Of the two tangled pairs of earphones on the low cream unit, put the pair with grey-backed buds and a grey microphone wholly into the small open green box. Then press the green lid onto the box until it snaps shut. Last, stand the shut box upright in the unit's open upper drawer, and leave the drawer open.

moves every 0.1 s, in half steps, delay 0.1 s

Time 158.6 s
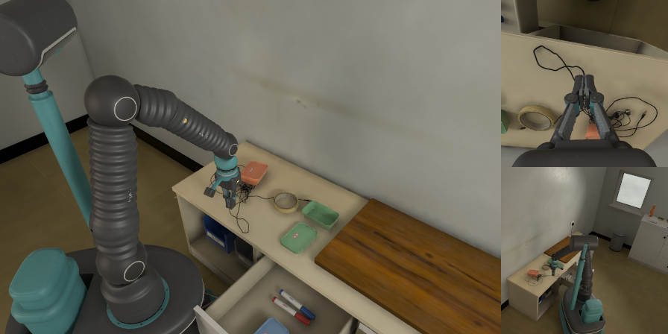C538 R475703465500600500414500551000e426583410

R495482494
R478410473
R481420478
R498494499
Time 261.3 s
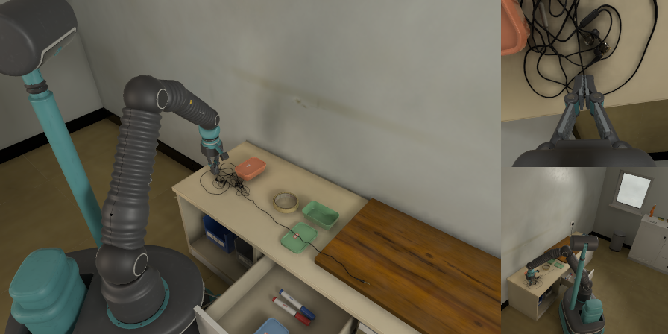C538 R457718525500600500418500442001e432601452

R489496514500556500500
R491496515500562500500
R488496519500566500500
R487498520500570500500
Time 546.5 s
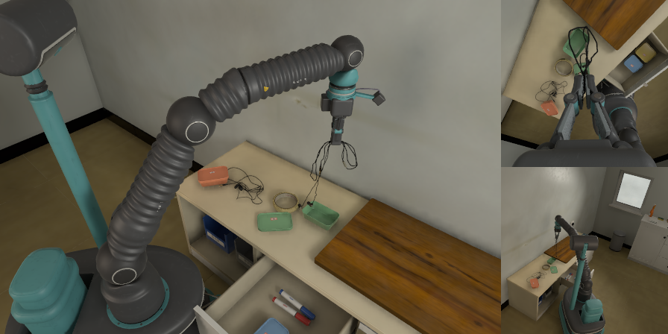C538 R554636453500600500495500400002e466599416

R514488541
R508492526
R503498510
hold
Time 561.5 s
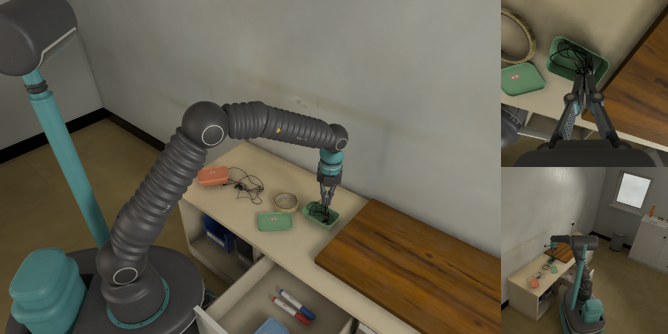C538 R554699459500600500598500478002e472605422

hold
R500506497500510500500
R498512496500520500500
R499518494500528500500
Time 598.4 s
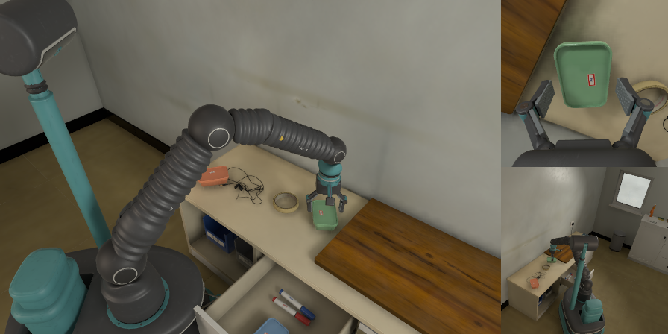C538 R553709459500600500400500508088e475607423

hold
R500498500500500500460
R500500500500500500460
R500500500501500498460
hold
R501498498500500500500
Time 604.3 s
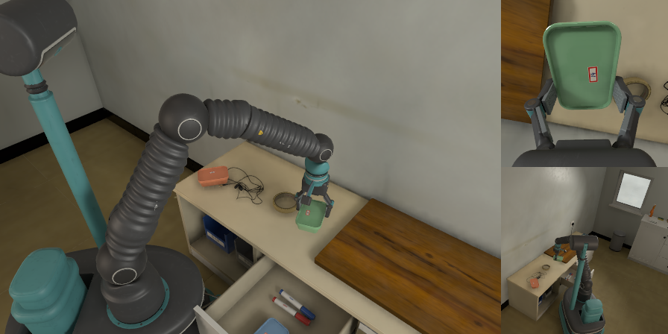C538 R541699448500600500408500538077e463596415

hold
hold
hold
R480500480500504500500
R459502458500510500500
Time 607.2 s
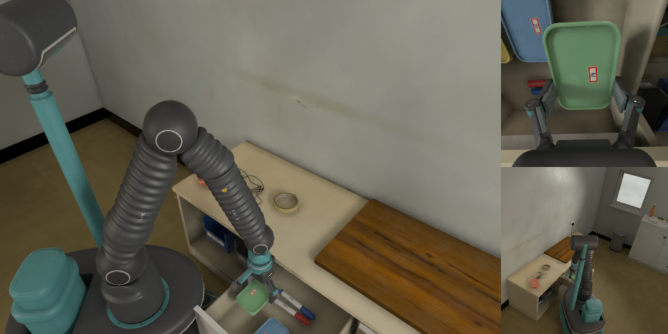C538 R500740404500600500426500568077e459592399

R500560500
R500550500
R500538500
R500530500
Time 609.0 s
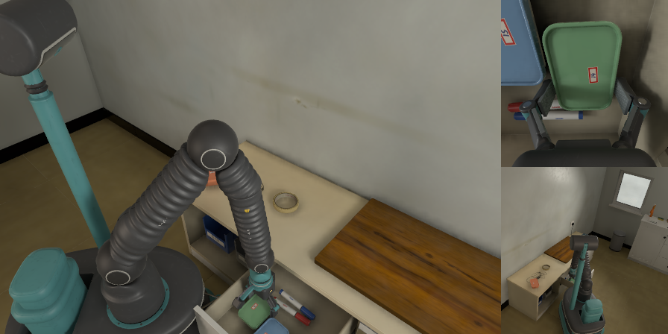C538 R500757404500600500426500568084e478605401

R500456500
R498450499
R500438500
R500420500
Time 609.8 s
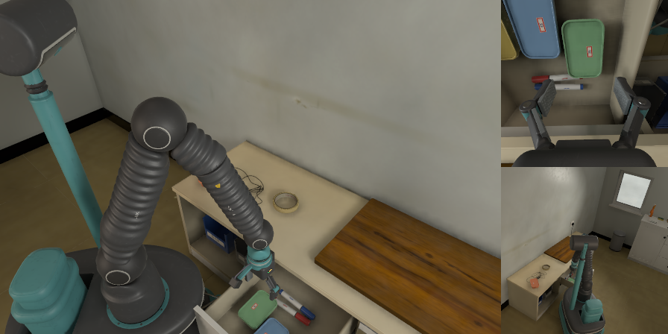C538 R500730404501600500426500568084e451589398

R505400529
R508406549
R506420570499500502486
R502442590
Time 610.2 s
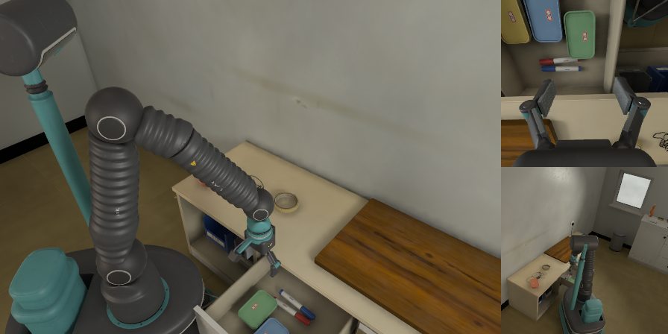C538 R501709410501600500426500568084e433583398

R498468604502500501500
R493492611
R491506614
R489510615
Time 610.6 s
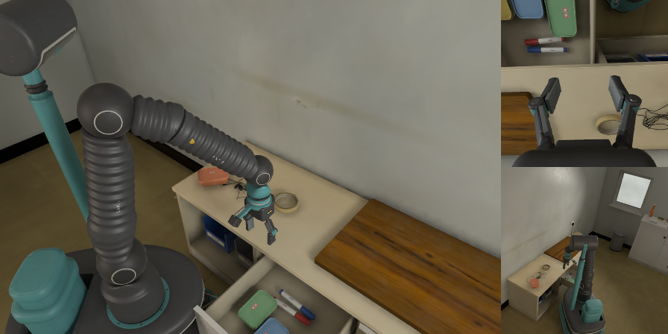C538 R500701430500600499426500568070e430583402

R489512615
R489512615
R491512617
R489512615
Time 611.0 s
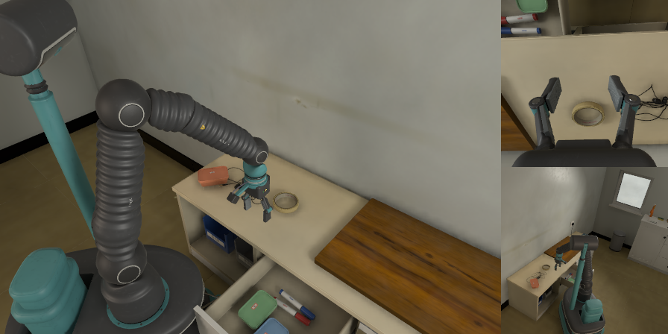C538 R498703454500600499426501568070e436585411

R489510615
R489510615
R489512615
R489512613
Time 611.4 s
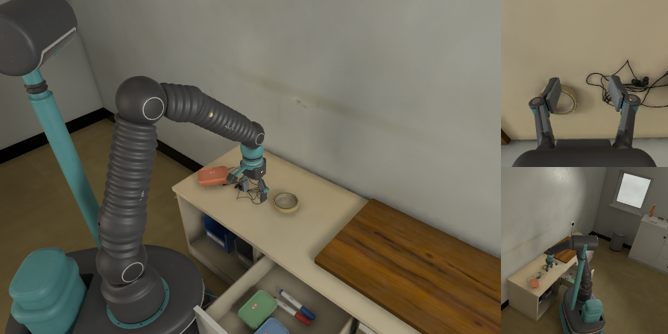C538 R496704478500600499426500568070e441589423

R490510601
R492510580
R497508550
R499504524
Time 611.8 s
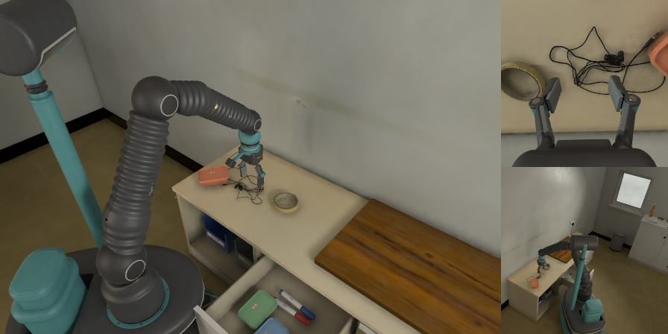C538 R494706498500600499426500568070e444595435

hold
hold
hold
R518518493500508500460
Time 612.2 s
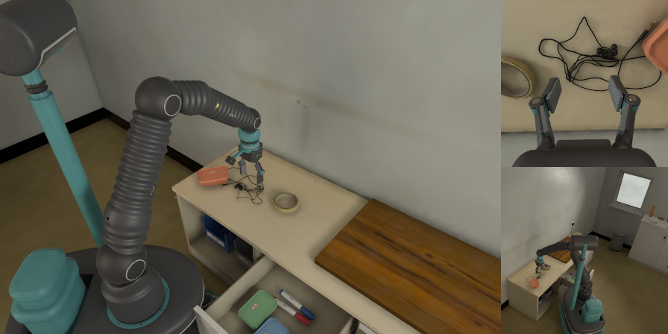C538 R494706501500600500426500568070e444596437

R534536488500518500460
R540544488500520500460
R535534491500516500500
R519522495500510500460
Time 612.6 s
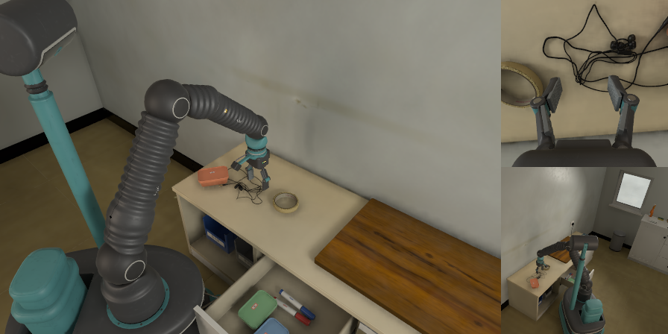C538 R500713499500600500434500575062e449598439

R507508498500504500472
R500500500
hold
hold
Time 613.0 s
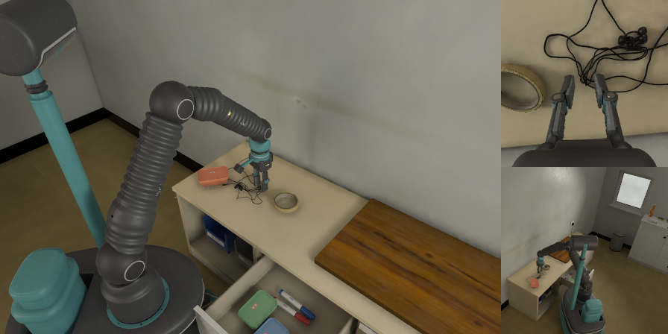C538 R502715499499600500437500577027e451600440

hold
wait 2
R500508500
R500516500
R500520500
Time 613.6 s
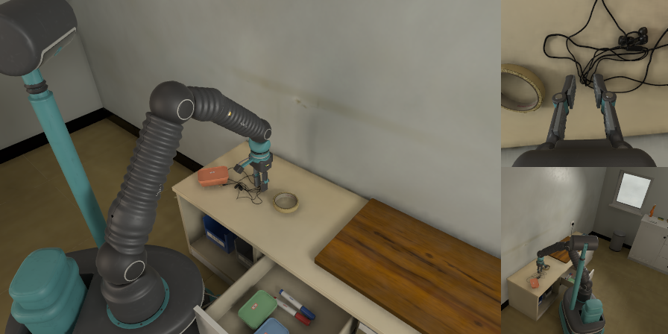C538 R502716499499600500437500577026e451600440

R500516500
hold
R498504499
hold
R500504500498500499474
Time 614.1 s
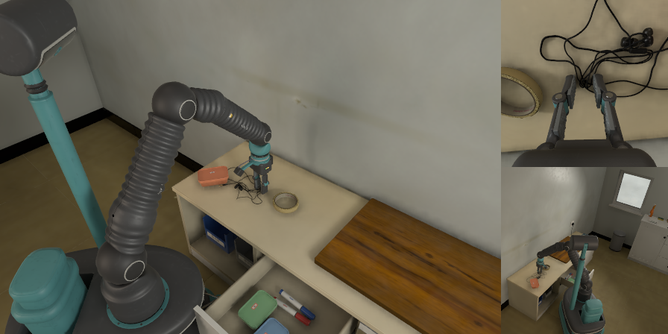C538 R502718499500600500437499577026e452601441

hold
R498504499500500500500
hold
hold
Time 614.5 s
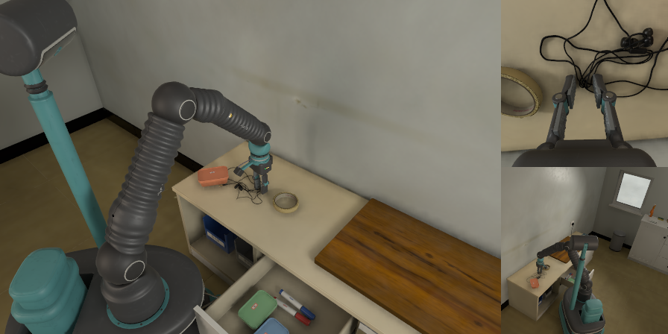C538 R502718499500600500436500577026e452601441

R501504498
hold
hold
hold
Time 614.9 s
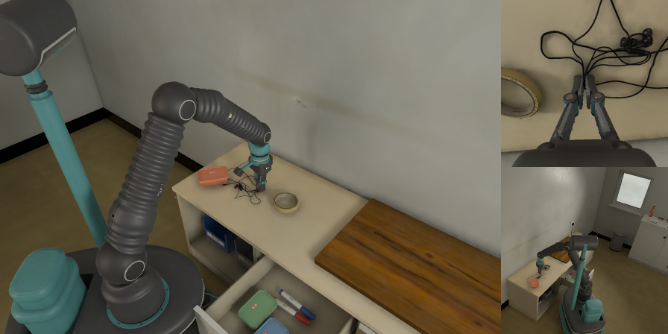C538 R501719499500600501437499577003e452601441

hold
R501492508498492499500
R501480518498484499500
R499474527500478500500
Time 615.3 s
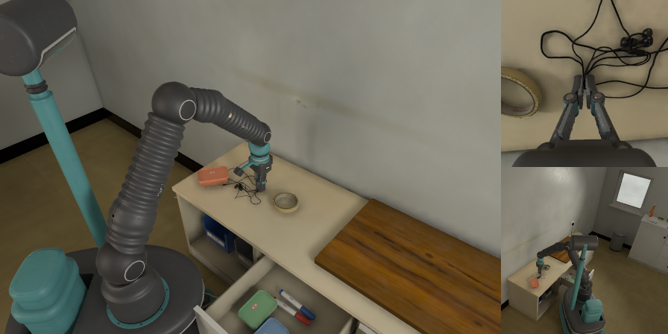C538 R502718499500600500435500576003e452601441

R498476532502474501500
R496484532500470500500
R493490532500466500500
R489494534500464500500
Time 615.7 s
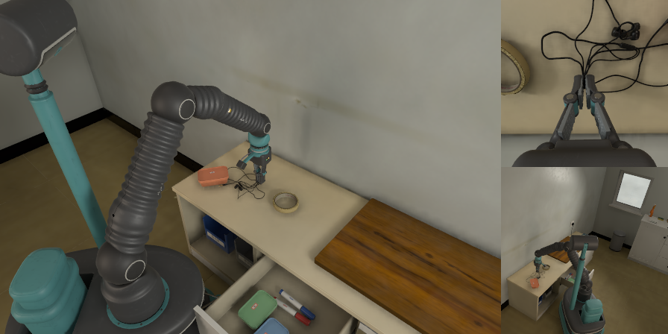C538 R501713506500600500422500563002e451602443

R489496534500464500500
R488494536500464500500
R487496533502464501500
R486498532502464501500
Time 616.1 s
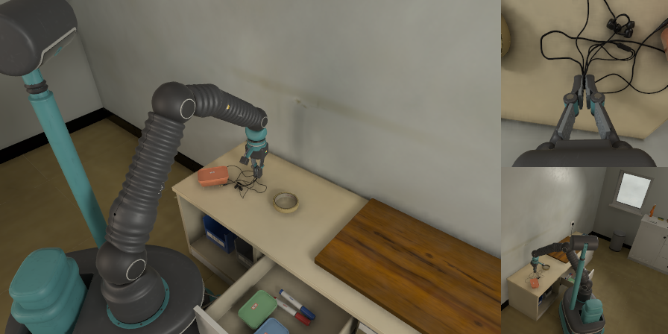C538 R499712513500600500408500540002e450604447

R481500531500462500500
R477500530501462498500
R474502528500464500500
R469504527500464500500
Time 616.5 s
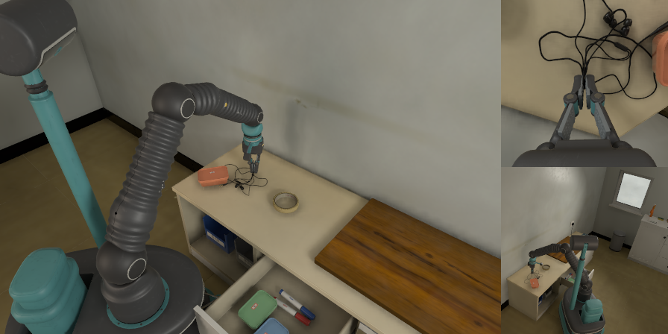C538 R495712520500600500401500514002e449605450

R468506526500464500500
R466506524502466501500
R469508521502468501500
R475510516500474500500
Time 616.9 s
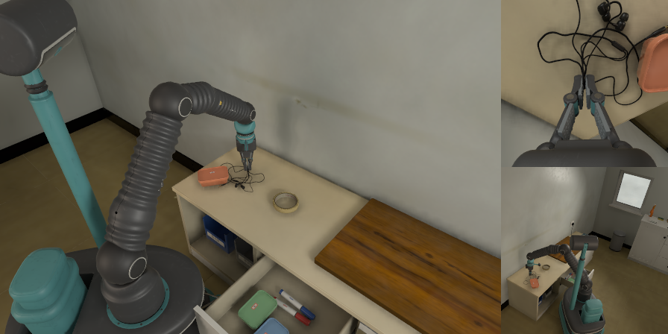C538 R488713525500600500401500488002e446606453

R479514511500482500500
R482518507500486500500
R485520503500488500500
R490512503
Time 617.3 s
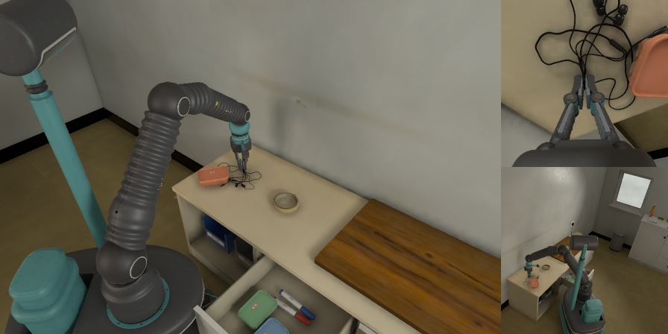C538 R484716528500600500404500473002e445607455

hold
R500500500
hold
R501500498500498500512
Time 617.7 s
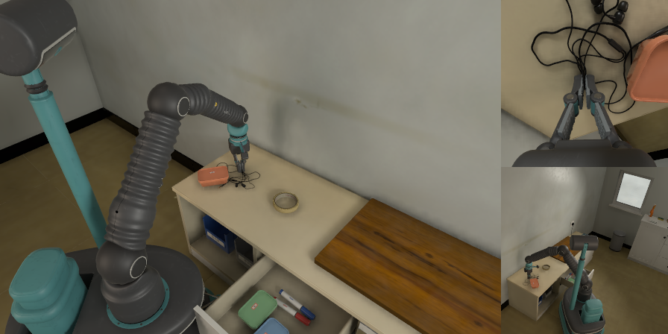C538 R482718528500600500404500471002e444608456

hold
R500500500
hold
hold
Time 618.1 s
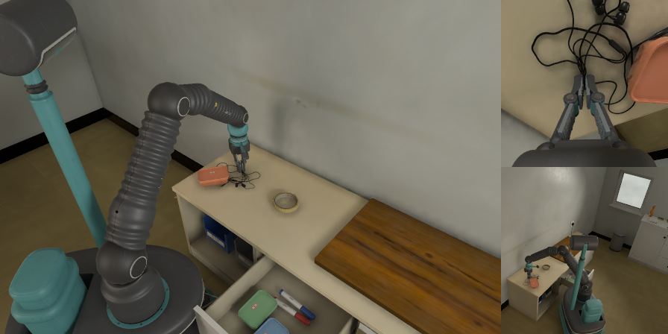C538 R482718528500600500405500470004e444608456

hold
R500496500
R500484500
R500470500
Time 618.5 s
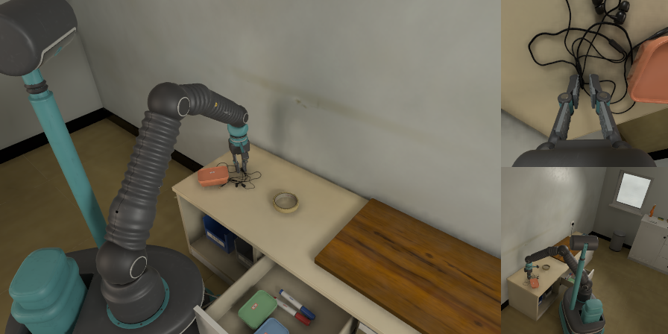C538 R482718528500600500405500470014e444608456

R500466497500502500500
R501470496500506500500
R503478490500514500500
R502484484500522500500
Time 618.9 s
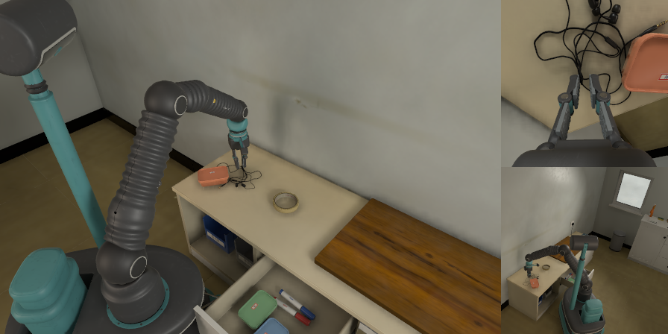C538 R482712528500600500404500472014e443606454

R503488477500530500500
R504490472500536500508
R504496472500538500500
R505498474500538500500
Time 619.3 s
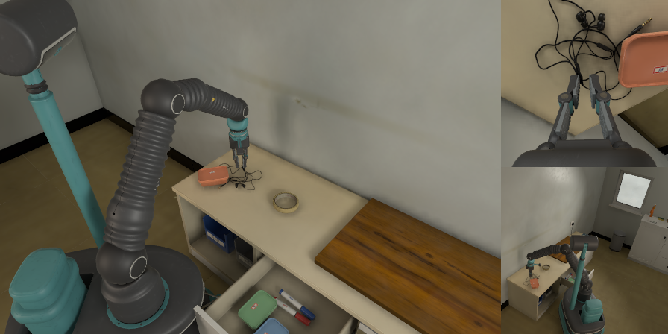C538 R483709523500600500400500492014e443603450

R507502475500538500500
R507502475500538500500
R505502476500538500500
R507502475500538500500
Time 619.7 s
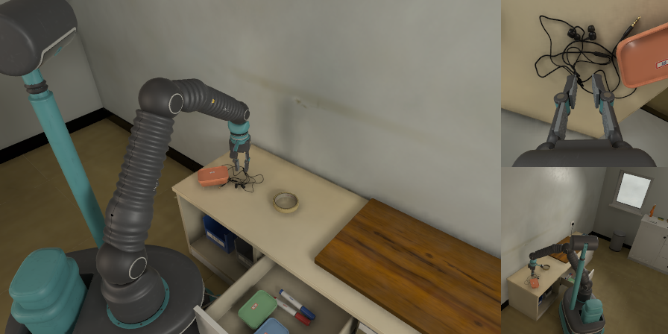C538 R484709518500600500402500520022e443601447

R507504475500538500500
R507504478500534500500
R506502482500528500500
R503500487500520500500
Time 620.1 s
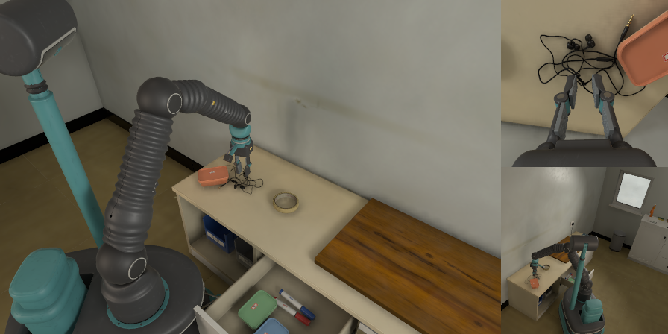C538 R486710513500600500411500545022e443599444

R500500493500512500500
hold
hold
hold
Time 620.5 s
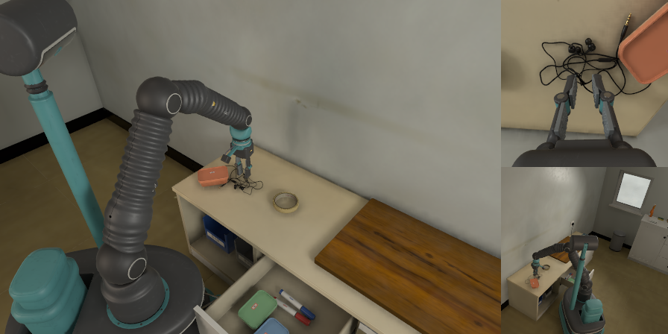C538 R486710511500600501416500554022e443598443

hold
R492476501
R485456503500500500540
R476456505500508500540
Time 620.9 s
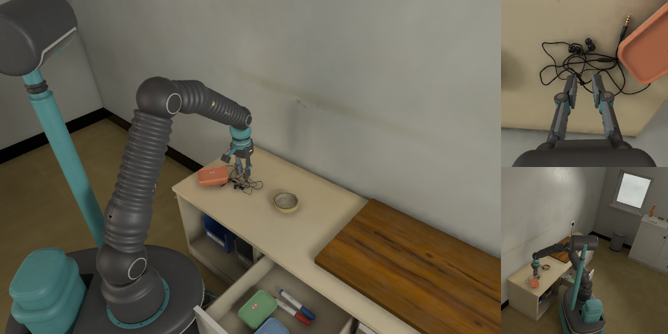C538 R486709511500600500416500554022e442598443

R471474505499518502540
R464486505500528500540
R461496505500534500540
R458502506500536500540
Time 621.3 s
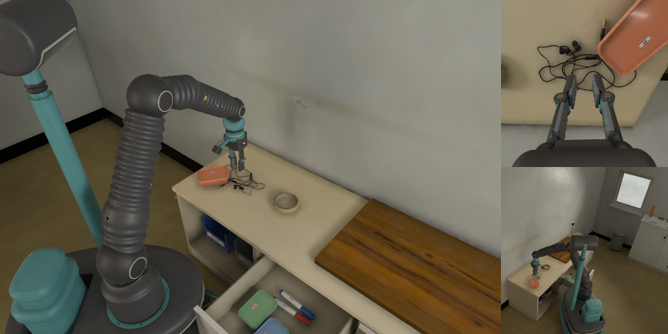C538 R480702512500600500423500564028e438595440

R458504506500538500540
R455504506500538500533
R458504506499538502500
R458502506499538502500
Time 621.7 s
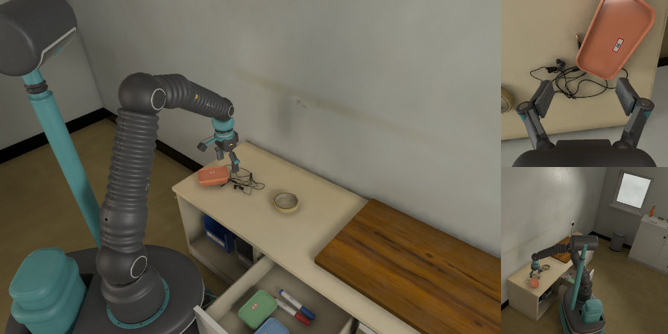C538 R470703514501600500443500582095e434594440

R458502506502538501500
R458504506502536501500
R461504505500534500500
R466502504500528500500
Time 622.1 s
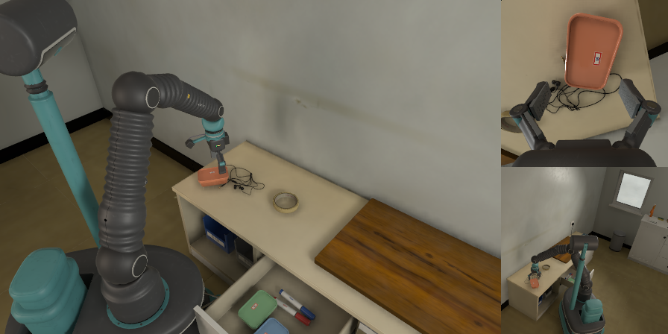C538 R462703515500600500468500595096e431593440

R476502502500520500500
R487502500500510500500
hold
hold
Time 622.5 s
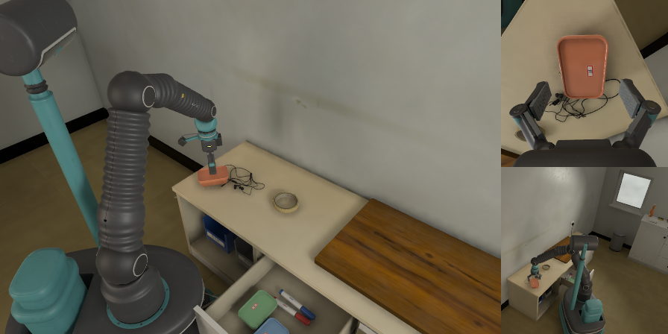C538 R456704516500600500483500598096e428593440

R500516500500502500500
R501532498
R500538497
R500534497
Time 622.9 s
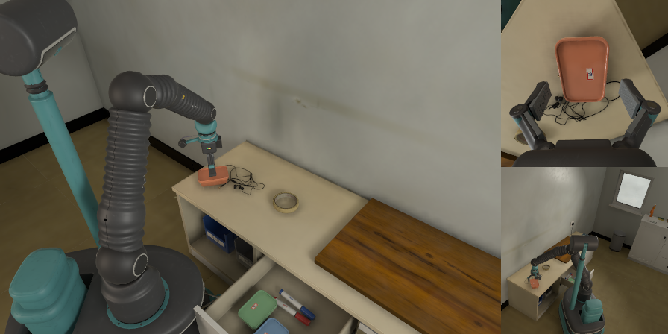C538 R456707515500600500484500599096e429594441

R498532499
R500530500
R500516500
hold
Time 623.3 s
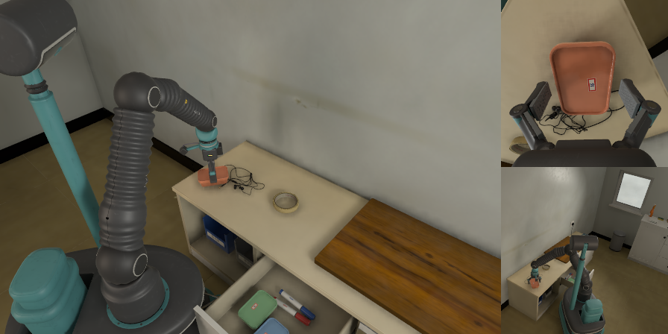C538 R456714515500600500484500599096e430596445

R500500500
R500500500502502501476
hold
R500498500500500500500
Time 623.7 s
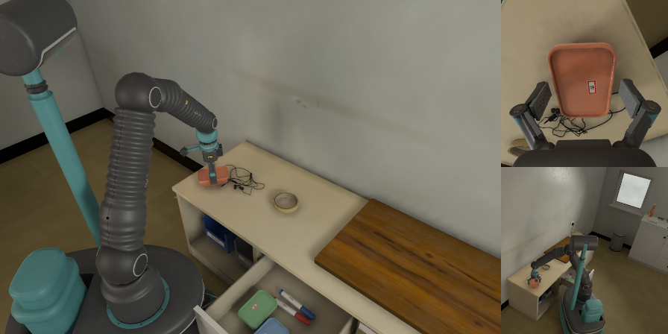C538 R456715515500600500484500599096e430596445

R500500500
hold
hold
hold
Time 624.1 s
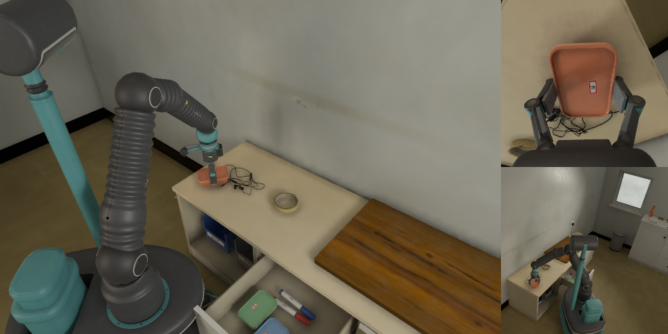C538 R456715515500600500484500599077e430596445

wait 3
R500474500
R504450498
R518442493500494500500
R535456487500486500500
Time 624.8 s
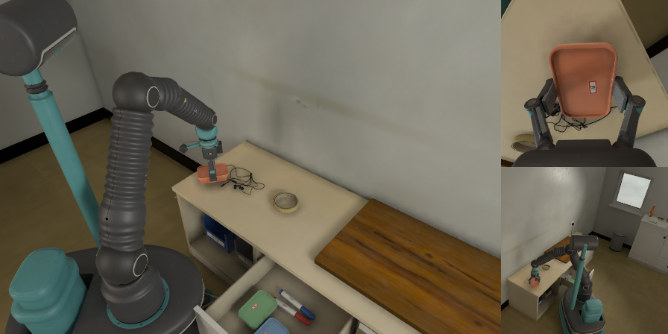C538 R456710515500600500484500599077e429594442

R562474475500476500500
R587490466500468500500
R600500461500462500500
R604500459498460499500
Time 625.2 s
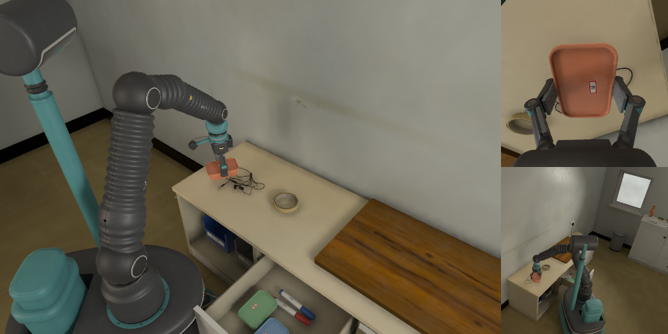C538 R469704510500600501468499595077e433593438

R603500458498460499500
R603500461498462499500
R603500461500462497500
R598502462500462497500
